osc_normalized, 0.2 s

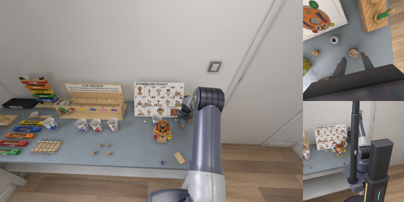R 617 -64 813, 0 -1 -100, -4 -100 1, 46. Base. Camera 27 157 1528, 76 3 -65, 5 -100 0

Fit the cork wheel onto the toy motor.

[-0.002, 0.000, -0.023, 0.002, 0.003, -0.008, 0.17, 0.000, 0.000, 0.000]
